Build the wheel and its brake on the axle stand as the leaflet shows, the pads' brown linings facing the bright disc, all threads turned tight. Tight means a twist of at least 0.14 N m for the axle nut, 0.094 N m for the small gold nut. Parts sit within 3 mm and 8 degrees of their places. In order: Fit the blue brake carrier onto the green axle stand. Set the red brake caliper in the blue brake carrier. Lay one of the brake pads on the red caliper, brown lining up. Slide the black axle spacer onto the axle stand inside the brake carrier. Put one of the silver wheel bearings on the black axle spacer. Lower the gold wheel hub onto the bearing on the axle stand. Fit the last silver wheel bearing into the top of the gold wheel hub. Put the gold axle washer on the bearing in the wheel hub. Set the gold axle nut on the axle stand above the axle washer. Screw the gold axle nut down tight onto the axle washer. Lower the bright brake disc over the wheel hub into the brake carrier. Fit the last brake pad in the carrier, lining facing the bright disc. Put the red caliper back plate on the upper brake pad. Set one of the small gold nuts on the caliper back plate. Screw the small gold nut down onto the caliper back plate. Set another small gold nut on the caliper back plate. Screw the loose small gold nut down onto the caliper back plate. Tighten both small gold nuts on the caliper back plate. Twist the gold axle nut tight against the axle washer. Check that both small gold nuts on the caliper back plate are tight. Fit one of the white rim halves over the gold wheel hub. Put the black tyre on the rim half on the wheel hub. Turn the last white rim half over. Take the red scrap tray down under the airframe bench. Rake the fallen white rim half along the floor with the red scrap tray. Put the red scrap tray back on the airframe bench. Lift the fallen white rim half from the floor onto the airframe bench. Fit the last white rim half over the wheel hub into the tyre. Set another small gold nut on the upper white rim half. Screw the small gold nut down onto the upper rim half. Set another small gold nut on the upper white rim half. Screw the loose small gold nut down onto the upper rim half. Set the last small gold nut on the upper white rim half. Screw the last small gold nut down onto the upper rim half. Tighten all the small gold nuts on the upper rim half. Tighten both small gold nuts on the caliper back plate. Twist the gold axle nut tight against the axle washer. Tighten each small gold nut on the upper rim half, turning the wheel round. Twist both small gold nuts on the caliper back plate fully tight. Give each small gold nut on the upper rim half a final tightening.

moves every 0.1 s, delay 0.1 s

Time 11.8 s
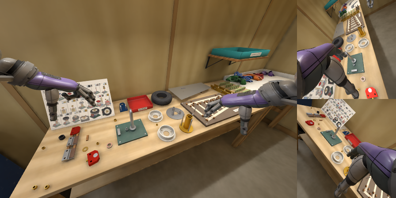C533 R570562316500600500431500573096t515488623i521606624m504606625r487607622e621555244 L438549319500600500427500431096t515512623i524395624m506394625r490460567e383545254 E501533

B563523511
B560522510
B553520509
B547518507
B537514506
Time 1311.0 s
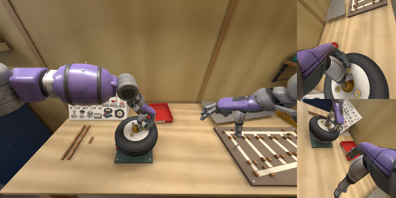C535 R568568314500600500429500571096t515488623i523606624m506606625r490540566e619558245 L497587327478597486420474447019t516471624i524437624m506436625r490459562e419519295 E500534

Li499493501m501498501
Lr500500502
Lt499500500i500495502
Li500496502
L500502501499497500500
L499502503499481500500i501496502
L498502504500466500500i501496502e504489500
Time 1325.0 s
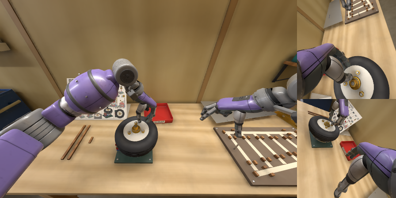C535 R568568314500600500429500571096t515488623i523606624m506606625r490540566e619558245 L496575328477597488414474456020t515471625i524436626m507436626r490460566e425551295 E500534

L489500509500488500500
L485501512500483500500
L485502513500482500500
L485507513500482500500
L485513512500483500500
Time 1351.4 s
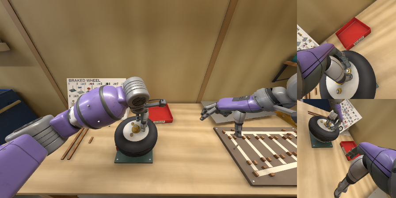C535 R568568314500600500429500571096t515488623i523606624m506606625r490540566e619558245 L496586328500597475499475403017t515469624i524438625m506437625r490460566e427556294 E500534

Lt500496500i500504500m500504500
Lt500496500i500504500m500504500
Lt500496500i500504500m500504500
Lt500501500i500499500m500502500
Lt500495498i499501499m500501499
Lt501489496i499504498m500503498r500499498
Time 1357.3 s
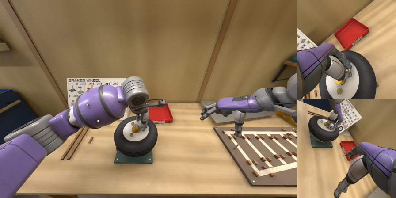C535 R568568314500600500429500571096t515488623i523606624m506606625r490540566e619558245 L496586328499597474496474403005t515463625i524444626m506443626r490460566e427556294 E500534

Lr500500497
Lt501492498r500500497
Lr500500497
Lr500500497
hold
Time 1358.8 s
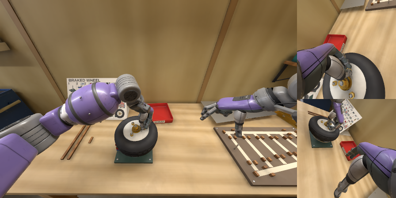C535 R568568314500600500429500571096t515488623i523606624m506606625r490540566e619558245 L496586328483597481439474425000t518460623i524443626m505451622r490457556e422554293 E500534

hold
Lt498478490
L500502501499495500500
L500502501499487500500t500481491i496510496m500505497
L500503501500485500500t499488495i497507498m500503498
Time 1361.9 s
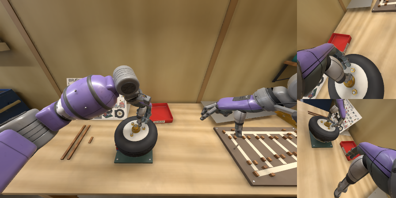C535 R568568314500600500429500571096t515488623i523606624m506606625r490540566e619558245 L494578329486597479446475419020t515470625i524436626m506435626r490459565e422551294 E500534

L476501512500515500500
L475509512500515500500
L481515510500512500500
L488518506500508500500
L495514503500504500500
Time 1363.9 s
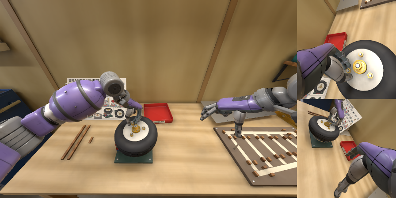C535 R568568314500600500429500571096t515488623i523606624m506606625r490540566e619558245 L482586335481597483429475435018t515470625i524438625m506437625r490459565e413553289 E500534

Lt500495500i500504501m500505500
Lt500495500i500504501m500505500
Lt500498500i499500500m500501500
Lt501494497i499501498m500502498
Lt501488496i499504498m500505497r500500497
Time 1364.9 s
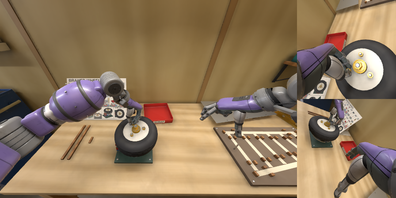C535 R568568314500600500429500571096t515488623i523606624m506606625r490540566e619558245 L482586335481597483429474434004t515462624i524443625m506443625r490459562e413553289 E500534

hold
L500501500500502500500r500499497
L501501500500504500500
L503501501500507500500
L504501501500511500500r500499499
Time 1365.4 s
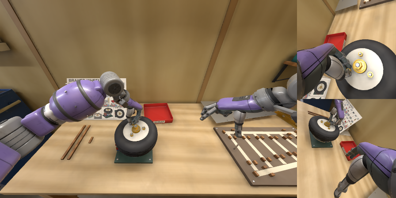C535 R568568314500600500429500571096t515488623i523606624m506606625r490540566e619558245 L482586335480597484427474436004t515462624i524443625m506443625r490458557e414553289 E500534

L505501501499516500500
L507501502499520500500
L510501502500523500500
L511501501500526499500
L512500500500530499500
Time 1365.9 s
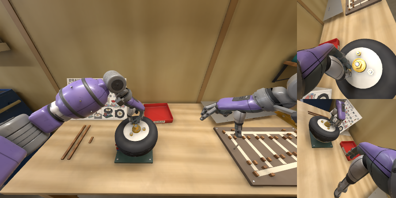C535 R568568314500600500429500571096t515488623i523606624m506606625r490540566e620558245 L484586336476596489412474460004t515463624i524444625m506444625r490457556e417552291 E500534

L512501499500532500500
L511501498500533500500
L510501496500534500500
L510501495500536500500
L511501493500537500500e518494509
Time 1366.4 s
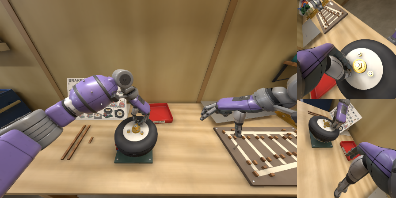C535 R568568314500600500429500571096t515488623i523606624m506606625r490540566e619558245 L489586336474597504404474513004t515463624i524444625m506444625r490457556e425551295 E500534

L510501492499536500500e517493508
L508501491499535500500
L506501491500534500500
L505501491500533500500
L504501491500531500500e511494504
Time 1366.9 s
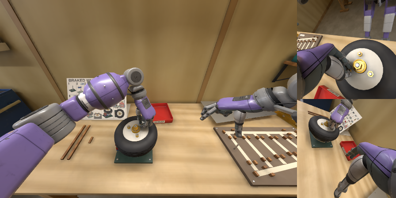C535 R568568314500600500429500571096t515488623i523606624m506606625r490540566e619558245 L494586333482597519430474567004t515463624i524444625m506444625r490457556e433549299 E500534

L503501491500527501500e506487504
L502501491500525501500e503482504
L501501493499521500500e502486503
L500501495499517500500e502492502
L499501496500514500500e502493502
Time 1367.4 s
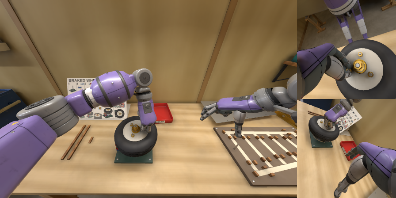C535 R568568314500600500429500571096t515488623i523606624m506606625r490540566e619558245 L496586329492596525469474591004t515462624i524444625m506443625r490457556e437543301 E500534

L499501497500510500500e500493501
L499501497499506500500
hold
hold
hold
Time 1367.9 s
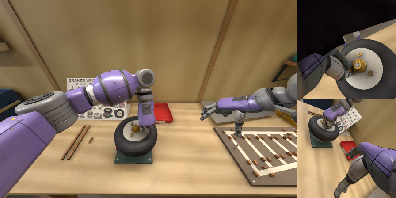C535 R568568314500600500429500571096t515488623i523606624m506606625r490540566e619558245 L496586327496597526484474595004t515463624i524444625m506444625r490457556e437540301 E500534

Lt501493498i499502499m500503499
Lt500501500i500501500m500501500
Li500499500m500499500
Lt500501500i500498500m500498500
Lt500501500i500497500m500497500
Lt500502500i500497500m500496500
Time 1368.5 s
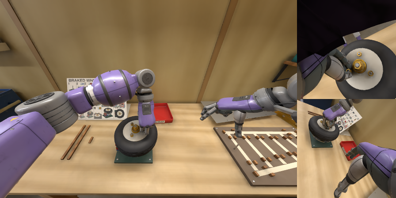C535 R568568314500600500429500571096t515488623i523606624m506606625r490540566e619558245 L496586327496597525484474595008t515465625i524443625m506443625r490457556e437540301 E500534

Lt500505499i500494500m500494500r500501503
L500500500t500504500i500493501r500502506
Li500493501r500502506
Li500494501r500501505
Li501494501r500500504
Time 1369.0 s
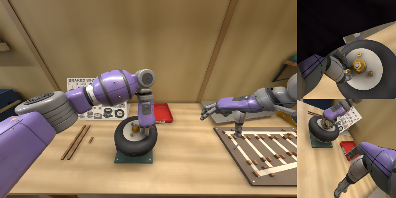C535 R568568314500600500429500571096t515488623i523606624m506606625r490540566e619558245 L496586327496597525484474595018t515470624i523438625m506437625r490460562e437540301 E500534

hold
Li501495502
Li501495502
hold
L500501501501489500500i501494501e496497500
L501499504501469500500
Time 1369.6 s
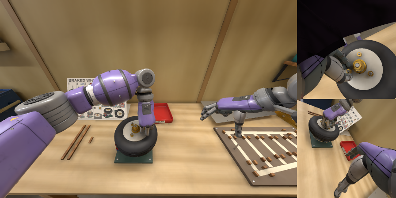C535 R568568314500600500429500571096t515488623i523606624m506606625r490540566e619558245 L496586327496597525483474595019t515470625i523437625m506436625r490460566e437540301 E500534

L501498505500454500500
L502499503500449500500
L502500502500448500500e477501493
L501500501500448499500i500500501
L500500502500448499500i500501500
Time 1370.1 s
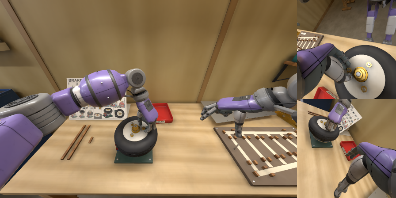C535 R568568314500600500429500571096t515488623i523606624m506606625r490540566e619558245 L496585328477596514419473552022t515470625i524432626m506436625r490460566e429540299 E500534

L500500502500448499500i500502500
L500501502500447500500e482496492
L500501501500447500500t502500500i500503499
L499501500500448500500t504502500
L499503500500448499500
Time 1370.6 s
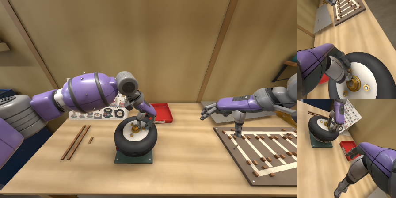C535 R568568314500600500429500571096t515488623i523606624m506606625r490540566e619558245 L496586329475596491410474464019t515469624i524435626m506436625r490460566e419539295 E500534

L499503501500459499500
L500502501500479499500
L500501500500494500500t499500500
L500501500i500498501
hold
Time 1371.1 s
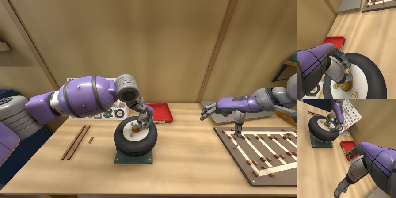C535 R568568314500600500429500571096t515488623i523606624m506606625r490540566e619558245 L496586328483597481436475428019t515471624i524438625m506436625r490460566e418540294 E500534

L500501500500501500500i499498501
L500501499499503501500
L499501499499504501500i500497501
hold
hold
L500502499500500500500
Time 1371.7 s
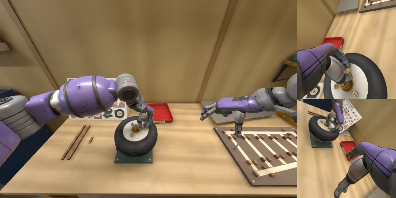C535 R568568314500600500429500571096t515488623i523606624m506606625r490540566e619558245 L496586328482597482433474430019t515471624i523437625m506436625r490460566e418539294 E500534

Li501497500
hold
Lt500496500i501504500m500505500
Li500503500
Lt500496500i500504500m500505500
Lt500496500i500504500m500505500
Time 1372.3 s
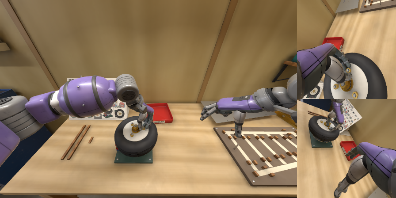C535 R568568314500600500429500571096t515488623i523606624m506606625r490540566e619558245 L496586328482597482433475430013t515468624i524439625m506440625r490460566e418540294 E500534

Lm499500500
Lt500496500i500498500m500499500
Lt500496500
Lt501500500i500501500m500501500
Lt501496498i499505499m500504498r500500499
Lt501491496i499508498m500507497r500500497
Lt501488496i498508498m500507497
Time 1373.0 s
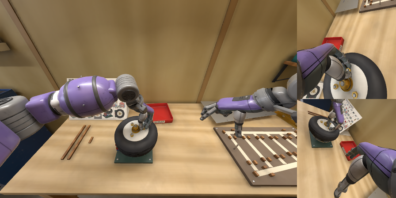C535 R568568314500600500429500571096t515488623i523606624m506606625r490540566e619558245 L496586328482597482433474430007t515463624i524442625m506442625r490459565e418540294 E500534

Li499506498r500500497
Lr500500497
Lm499507497
Lr500500497
hold
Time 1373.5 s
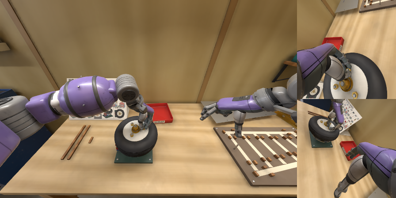C535 R568568314500600500429500571096t515488623i523606624m506606625r490540566e619558245 L496586328482597482433474430004t515461623i524443625m506442625r490459561e418540294 E500534

Lr500499497
L500501499500502500500
L500501498500505500500e499497500
L500501498500507500500r500499499
L500501497500507500500
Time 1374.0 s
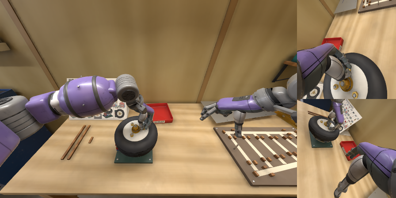C535 R568568314500600500429500571096t515488623i523606624m506606625r490540566e619558245 L496586328481597482431474432003t515461623i524444625m505443625r490458557e418539294 E500534

L500501497499506500500
Li498506498m501507497r500499499
Lt501489496m501506497
hold
hold
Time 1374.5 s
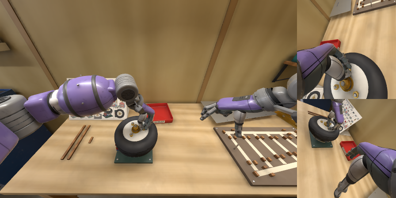C535 R568568314500600500429500571096t515488623i523606624m506606625r490540566e619558245 L496586327480597484426474438003t516461623i524443625m506443625r490457556e417539294 E500534

L501501499500506500500t502483493i498510497m500510496r500500501
L501501499500513500500t502478490i497512495m500512494
L501501499500523500500t502478490i497513495
L501501498499531500500t502477490m499512494
L501501497499538500500r500500499
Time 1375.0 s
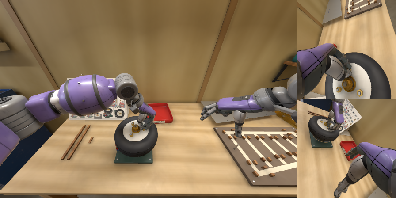C535 R568568314500600500429500571096t515488623i523606624m506606625r490540566e619558245 L496586327476597490413474457002t517460623i524443625m506444625r490457556e418539294 E500534

L501501498499538500500
L500501499500525500500
L500501499500510500500
Lt499478490i497514494m501506497
hold
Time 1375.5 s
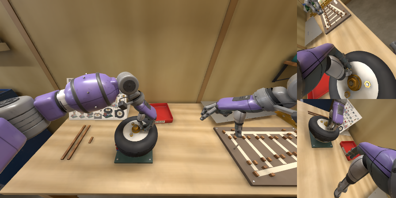C535 R568568314500600500429500571096t515488623i523606624m506606625r490540566e619558245 L496586327474597500403474497000t518459623i524443625m505448623r490457555e420540295 E500534

L500501499499498500500
L500501500499491500500t498478490i497515494m500504498e497497499
L500501500500485500500
L500501500500487500500
hold
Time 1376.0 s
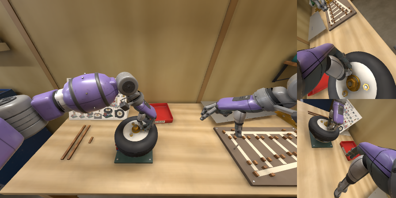C535 R568568314500600500429500571096t515488623i523606624m506606625r490540566e619558245 L496586327475597496405474484000t518459623i525443625m506448623r490457555e419540295 E500534

hold
hold
Lt498489495i497507497m500502499
Lt500499500i500501500m500500501
Lt500501500i500499500m500499500
Lt500501500i500499500m500497500
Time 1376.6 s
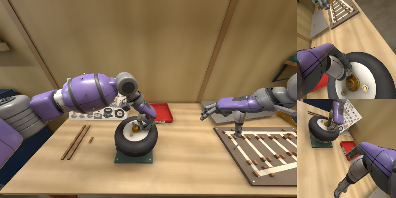C535 R568568314500600500429500571096t515488623i523606624m506606625r490540566e619558245 L496586327475597496405475482000t518460623i525442626m506448623r490457555e419540295 E500534

Lt500501499i500498499m500496500
Lt500502500i500497500m500495501
Lt498507500i500494500m500490502r500502504
Lt497509501i499496500m501488503r500501505
Lt497506501m501489503r500501505
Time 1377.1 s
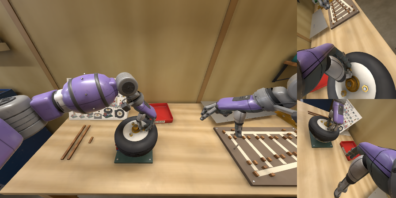C535 R568568314500600500429500571096t515488623i523606624m506606625r490540566e619558245 L496586327475597495405474482012t517466624i525439625m506440624r490458558e419540295 E500534

L500501500i499497501m500497501r500501506
Li499497501m500501500
Li499497501r500501504
Lt499501500
hold
Li500497501
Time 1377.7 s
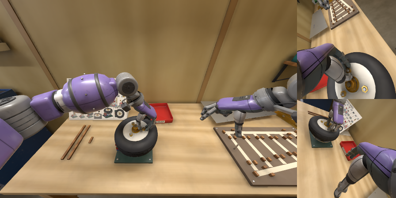C535 R568568314500600500429500571096t515488623i523606624m506606625r490540566e619558245 L496586327475597495405474482018t515470624i523437625m506436625r490460566e419540295 E500534

L499500501500494500500
L499498502500483500500t499501500i501496501
L499499502500475501500t500502500
L500502501500472500500
L500503501500478500500i500501500
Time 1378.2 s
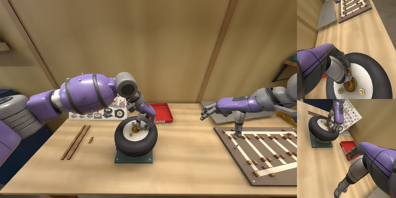C535 R568568314500600500429500571096t515488623i523606624m506606625r490540566e619558245 L496586327476597489413474459020t515470624i524434626m506436625r490460566e418539295 E500534

L499503500500489500500t500500501
Lt500499500
L499502500
Li500499500
Lt500495500i500505500m500505500
hold
Lt500495500i500505500m500505500
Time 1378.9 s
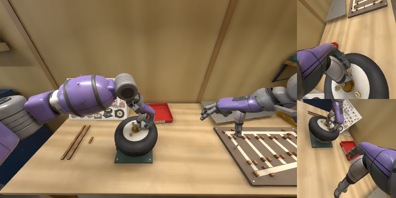C535 R568568314500600500429500571096t515488623i523606624m506606625r490540566e619558245 L496586327479597486420475446017t515469624i524437625m506437625r490460566e417539294 E500534

Lt500495500i500501500m500505500
Lt500496500m500505500
Lt500495500m500505500
Lt500497499i500502499m500501499
Lt501492497i499505498m500503498r500500499
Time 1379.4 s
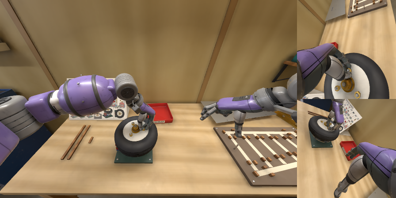C535 R568568314500600500429500571096t515488623i523606624m506606625r490540566e619558245 L496586327479597486420474446007t515464625i524441626m506444626r490460566e417539294 E500534

Lt501487495i499508498m499505497r500500497
Lt501486495i499508498m499506497
Lm499506497r500500497
Lt502488496i498508497r500500497
hold
Lr500500497
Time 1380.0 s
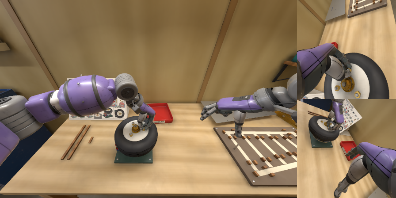C535 R568568314500600500429500571096t515488623i523606624m506606625r490540566e619558245 L496586327479597486420474446003t514461624i524443625m505445625r490460562e417539294 E500534

hold
L500501500500503500500t503481492i498511496m500508496r500499497
L501501500500508500500t504476490i497513495m500510495
L501501499500517500500t504476490i497513495m500511495e502498501
L501501499500527500500t503476489r500499499
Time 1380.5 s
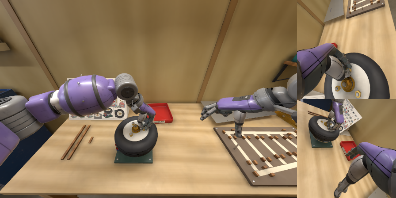C535 R568568314500600500429500571096t515488623i523606624m506606625r490540566e619558245 L496586327478597487417474450000t515460623i524443625m505446624r490459557e418539294 E500534

L501501499500535500500m500510495
L501502499500540500500t502477489i497515494m500504498r500499499
L501502499500534500500
L501501499500517500500
hold
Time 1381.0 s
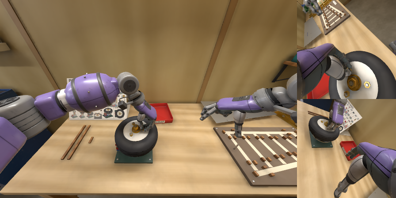C535 R568568314500600500429500571096t515488623i523606624m506606625r490540566e619558245 L496586327474597501403474503000t516459623i525443625m505452622r490458556e421540296 E500534

hold
L501502501500492500500
L501502501500485500500
L501502500500488500500t500477489i495515494m500502499r500499500
L501502500
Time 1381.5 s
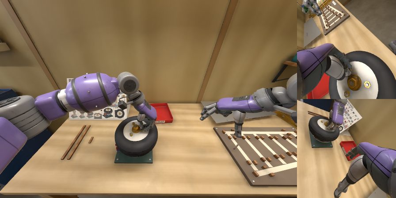C535 R568568314500600500429500571096t515488623i523606624m506606625r490540566e619558245 L496586327474597500403474496000t516459623i526443625m505452622r490457556e420540296 E500534

L501502500500499500500
hold
Lt500482493i498513495m500501500
Lt500494498i499505499
Lt500501500i500499500m500499500
Lt500501500i499498500m500498500
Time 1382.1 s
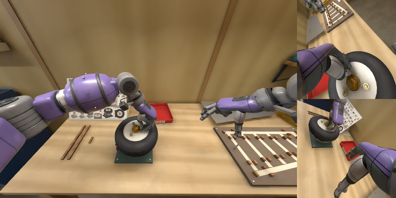C535 R568568314500600500429500571096t515488623i523606624m506606625r490540566e619558245 L496586327474597498404474492000t516459623i525442626m505452622r490457556e420540295 E500534

Lt500501499i499498499m500497500
Lt500501500i500497500m500496501
Lt500505500i500494500m500489502r500501501
Lt499508500i500493500m501484503r500502505
Lt499509501i500493500m501483504r500503507
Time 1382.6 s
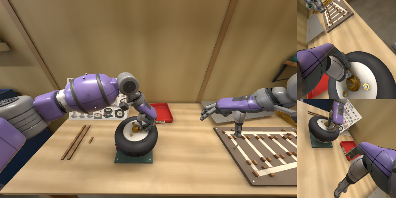C535 R568568314500600500429500571096t515488623i523606624m506606625r490540566e619558245 L496586327474597498404474492004t516463623i524439625m505449622r490457556e420540295 E500534

Lt499505501i500493501r500502506
Lt500501501m500499501r500501505
Li500494501
Lt500501500i501495501
Lm501501500
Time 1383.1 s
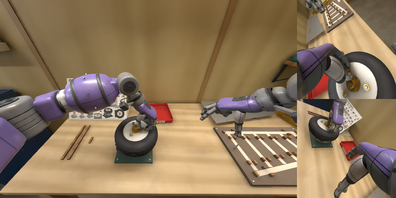C535 R568568314500600500429500571096t515488623i523606624m506606625r490540566e619558245 L496586327474597498404474492020t515469624i523435625m506435625r490460565e420540295 E500534

L500501501t500502500i501496502
L500501501500498500500
L500499501500488500500e496495499
L500499501500477500500
L500500501500471500500t500500501
L500503501500472500500t500499500
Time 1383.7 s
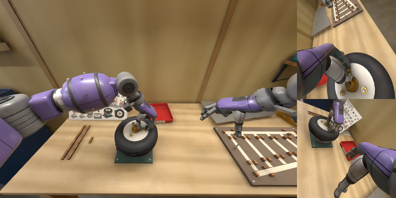C535 R568568314500600500429500571096t515488623i523606624m506606625r490540566e619558245 L496586327475597493408474472022t515471624i524433626m507436625r490460566e419539295 E500534

L500503501500482500500t500499500
L499503501500493500500
L499503501i501497500
hold
Lt500497500i500502500m499503500
Lt500495500i500504500m499505500
